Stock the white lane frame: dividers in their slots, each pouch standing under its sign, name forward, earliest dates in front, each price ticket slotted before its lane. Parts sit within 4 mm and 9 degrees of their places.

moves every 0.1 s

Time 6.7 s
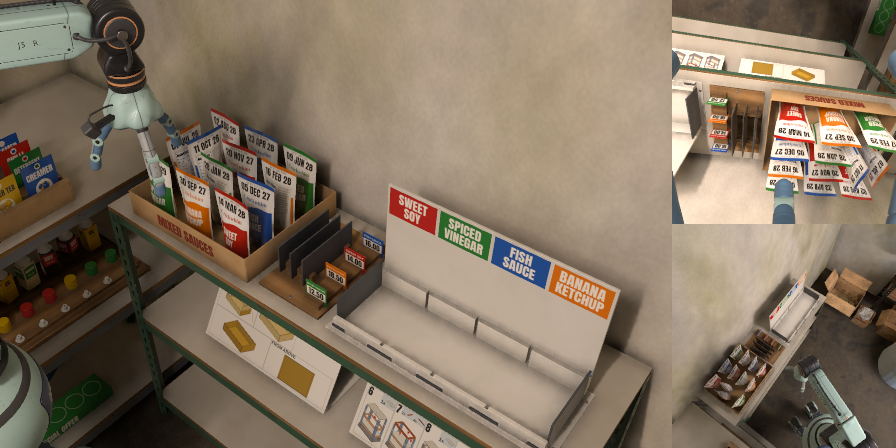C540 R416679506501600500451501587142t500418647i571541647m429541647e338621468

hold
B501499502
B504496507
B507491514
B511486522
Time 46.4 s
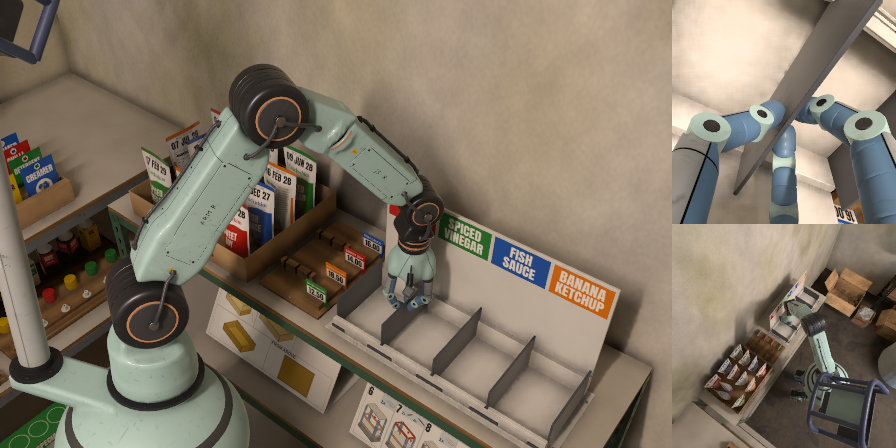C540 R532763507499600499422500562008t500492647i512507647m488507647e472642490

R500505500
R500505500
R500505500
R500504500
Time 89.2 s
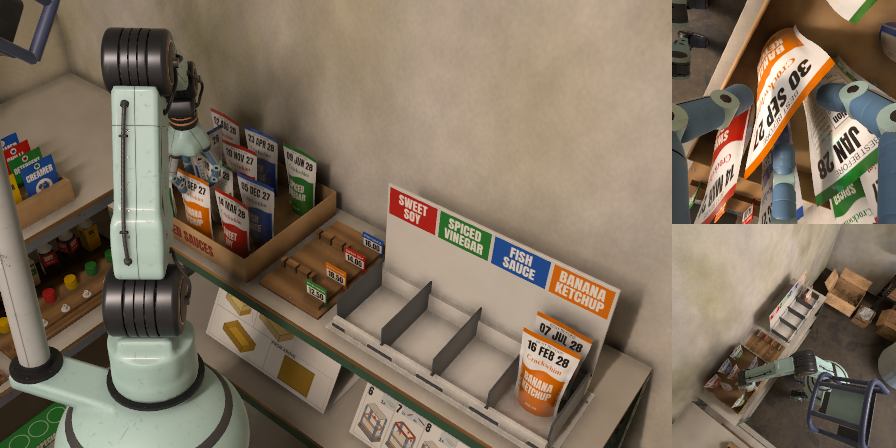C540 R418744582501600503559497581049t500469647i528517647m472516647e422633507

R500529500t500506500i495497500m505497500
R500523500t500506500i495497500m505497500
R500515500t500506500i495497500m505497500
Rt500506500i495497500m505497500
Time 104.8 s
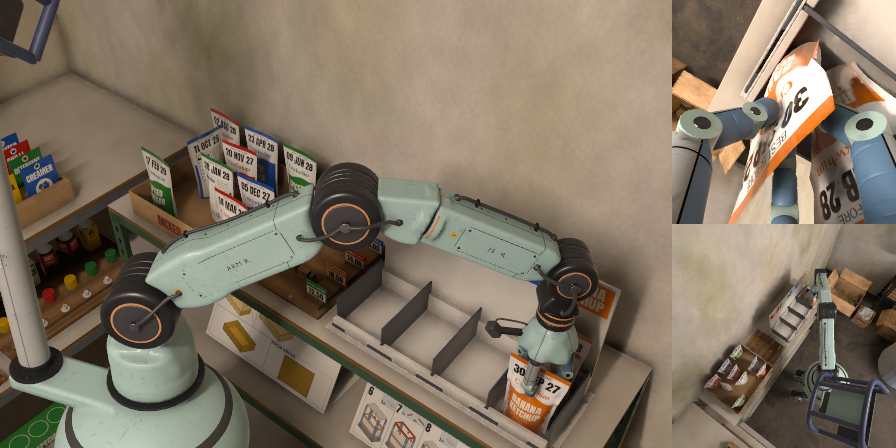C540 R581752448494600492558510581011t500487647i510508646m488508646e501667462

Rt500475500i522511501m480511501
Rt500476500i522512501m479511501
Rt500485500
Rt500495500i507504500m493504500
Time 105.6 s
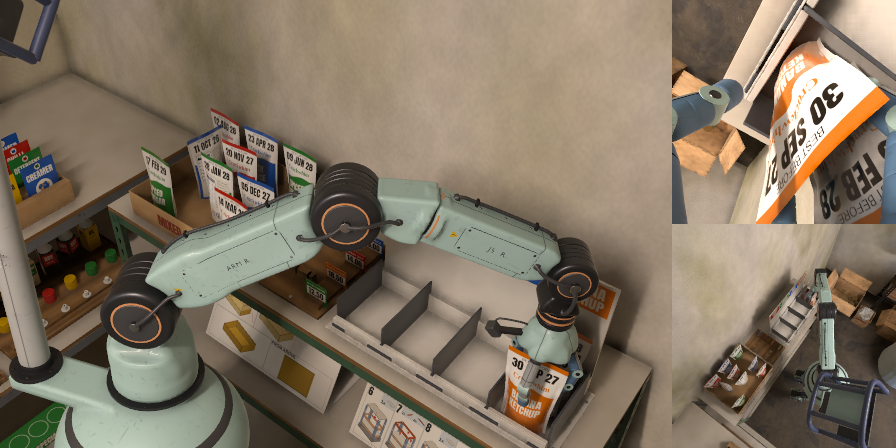C540 R581751448494600492558510581064t500460647i534520647m465520647e501667462

R499475501
R497467503
R490466511
R480470521
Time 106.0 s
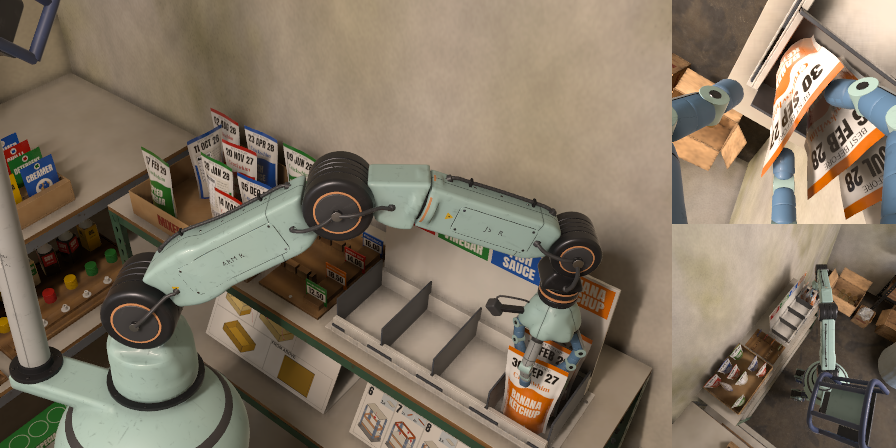C540 R579739450494600492559510581064t500460647i534520647m465520647e497661463

R471478530500501500500
R465487537500503501500
R463494539501505501500
R462497539501506500500
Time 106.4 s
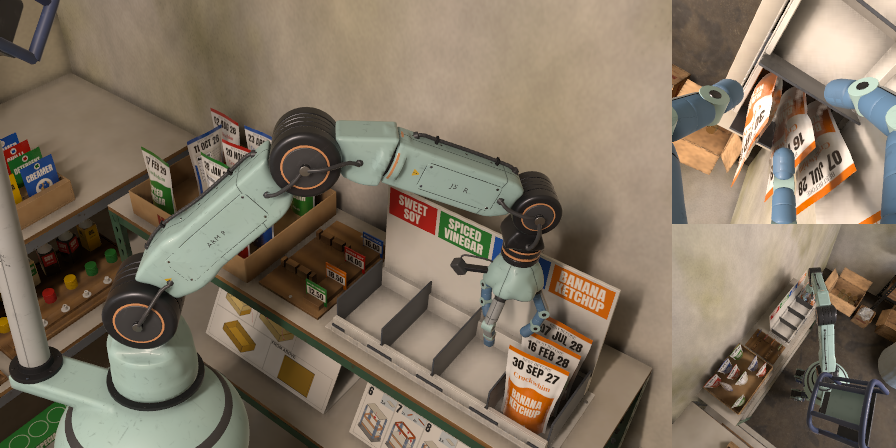C540 R565732466494600493562509578064t500460647i534520647m465520647e485647471

R462498539501508500500
R462499540502510500500
R462499540502512500500
R463499539502513500500
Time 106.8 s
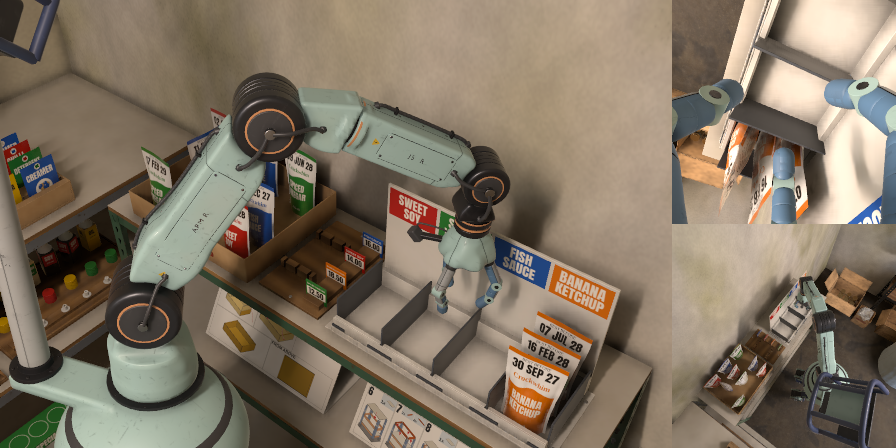C540 R548732483495600495573507568064t500460647i535520647m465520647e471637478

R462499539502514500500
R462499539502514500500
R462498539502515500500
R463498539502515500500
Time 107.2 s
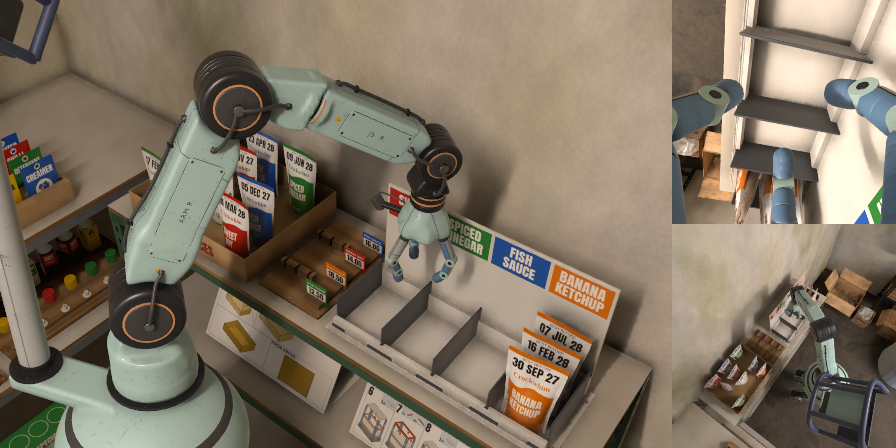C540 R532731501495600499586505551064t500460647i535520647m465520647e459631482

R463499539501514499500
R462499539501514499500
R461499539502515499500
R462499539502515499500
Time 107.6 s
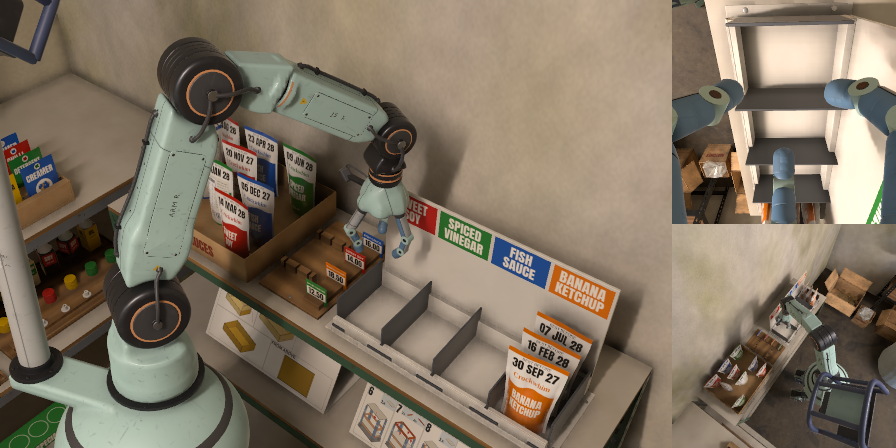C540 R515731518498600501595502531064t500460647i535520647m465520647e448628484

R462499539501514499500
R462499539501514499500
R462499540502515499500
R462499540502515499500
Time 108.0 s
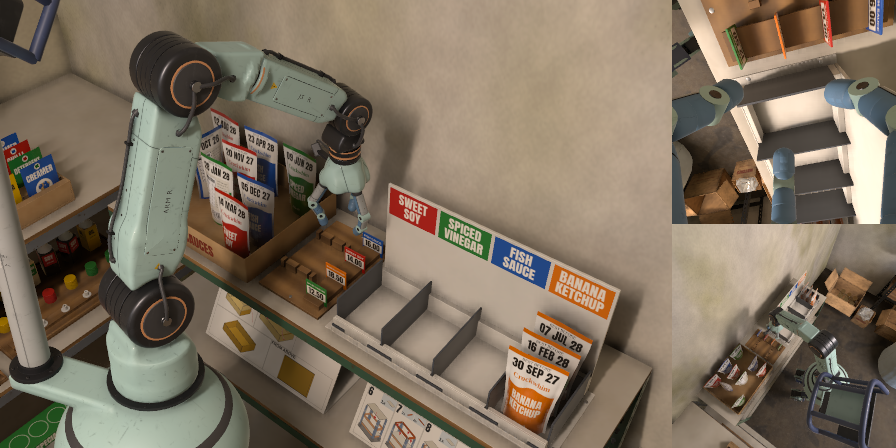C540 R499731536501600503600499510064t500460647i535520647m465520647e440626486

R462499539501514499500
R462499540501515499500
R462499540501515498500
R462500539501515498500
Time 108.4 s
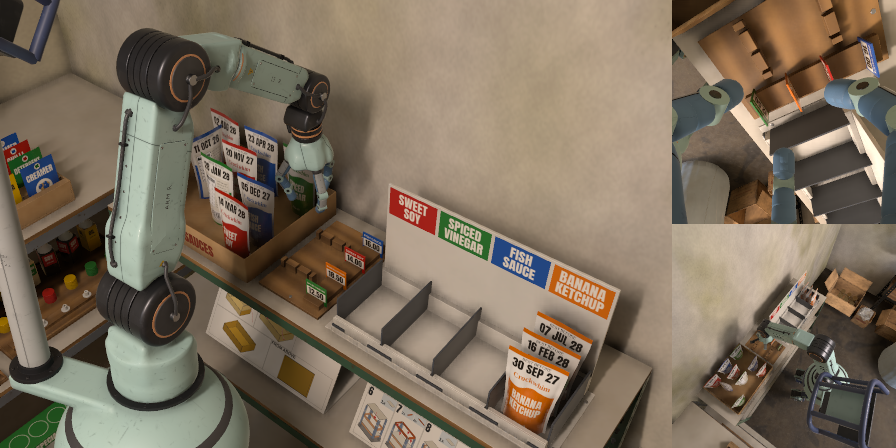C540 R482730553505600504599496487064t500460647i535520647m465520647e436626489

R462500539501514499500
R462499540500514499500
R462499540500515499500
R462499540501515498500
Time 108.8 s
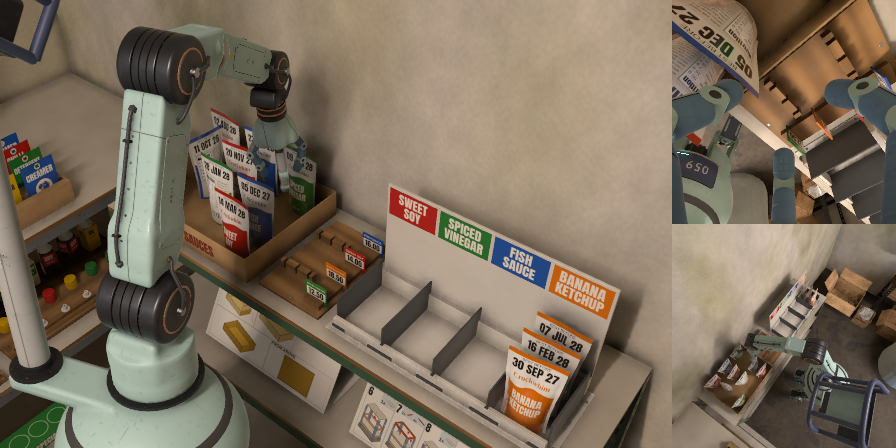C540 R466730571508600502594493466064t500460647i535520647m465520647e433629497

R462500540501515498500
R462500540500515499500
R463500540500514499500
R463500540500512499500
